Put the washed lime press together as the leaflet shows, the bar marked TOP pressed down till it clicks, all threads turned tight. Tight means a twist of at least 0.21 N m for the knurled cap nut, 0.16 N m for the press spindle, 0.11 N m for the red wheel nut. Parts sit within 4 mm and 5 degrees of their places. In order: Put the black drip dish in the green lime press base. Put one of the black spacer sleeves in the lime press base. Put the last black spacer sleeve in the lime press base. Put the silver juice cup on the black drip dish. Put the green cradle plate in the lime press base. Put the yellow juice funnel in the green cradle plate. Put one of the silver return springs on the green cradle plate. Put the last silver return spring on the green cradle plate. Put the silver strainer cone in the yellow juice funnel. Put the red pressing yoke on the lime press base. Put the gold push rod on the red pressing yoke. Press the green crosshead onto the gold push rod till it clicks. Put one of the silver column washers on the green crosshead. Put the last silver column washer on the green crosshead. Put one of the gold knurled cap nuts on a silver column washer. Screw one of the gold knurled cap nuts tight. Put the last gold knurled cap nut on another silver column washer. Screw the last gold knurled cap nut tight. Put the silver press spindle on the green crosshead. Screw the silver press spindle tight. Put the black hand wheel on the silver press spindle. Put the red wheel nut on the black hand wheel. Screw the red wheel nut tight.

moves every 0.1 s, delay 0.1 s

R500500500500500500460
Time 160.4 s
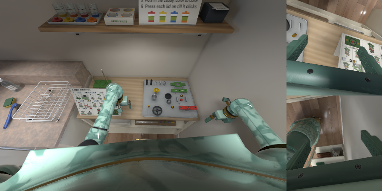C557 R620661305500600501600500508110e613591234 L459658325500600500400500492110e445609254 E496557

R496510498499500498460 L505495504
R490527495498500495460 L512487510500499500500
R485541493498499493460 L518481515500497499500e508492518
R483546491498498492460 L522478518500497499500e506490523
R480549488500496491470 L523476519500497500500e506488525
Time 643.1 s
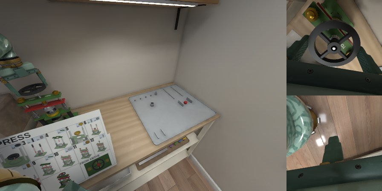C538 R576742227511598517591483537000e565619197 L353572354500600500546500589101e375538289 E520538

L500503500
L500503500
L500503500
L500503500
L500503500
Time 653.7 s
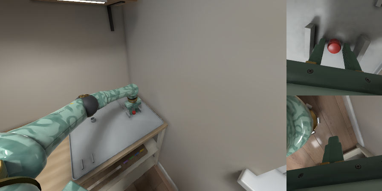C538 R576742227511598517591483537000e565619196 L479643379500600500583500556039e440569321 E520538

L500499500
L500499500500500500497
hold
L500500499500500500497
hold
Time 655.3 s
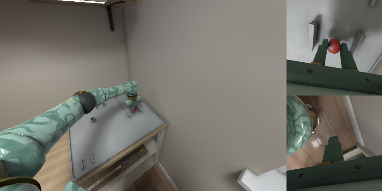C538 R576742227511598517591483537000e565619197 L479637379500600500583500556027e437566322 E520538

hold
hold
L495481500500490500500
L489462500500479500500
L480451500500472500500
L473450499500470501500
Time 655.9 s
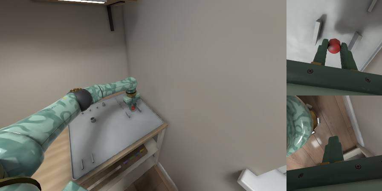C538 R576742227511598517591483537000e565619196 L477629379500600500574499568027e433561323 E520538

L467450498500469501500
L464452497499470500500
L460455496499470500500
L458458496499470500500
L456460496499471500500e469474488
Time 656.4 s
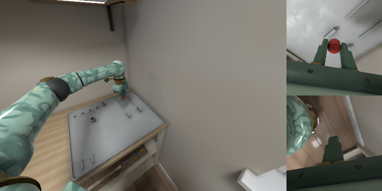C538 R576742227511598517591483537000e565619197 L461604378500600501529499596027e415548321 E520538

L454461495499472501500
L452463494499472501500
L451466493499472500500
L449468493500472500500
L449469492500472501500
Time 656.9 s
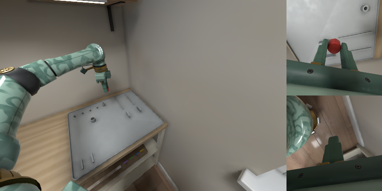C538 R576742227511598517591483537000e565619197 L437585375500600501479499598027e400537313 E520538

L448471491499472501500
L447473491499473501500
L446475491500473500500
L445477490500473500500
L444478490499472501500
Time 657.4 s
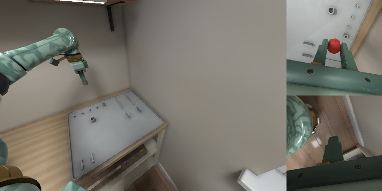C538 R576742227511598517591483537000e565619197 L410570371500600501435499576027e388532304 E520538

L445480489499472501500
L445483489500472501500
L443485488500472501500
L442488487500471501500
L443492488500469501500
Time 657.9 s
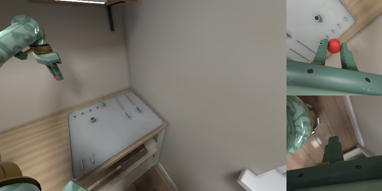C538 R576742227511598517591483537000e565619197 L381561365500600500406500535027e382530297 E520538

L447497488500468501500
L453503489500469501500
L465509491500473501500
L479513495500478501500
L490509498500487501500
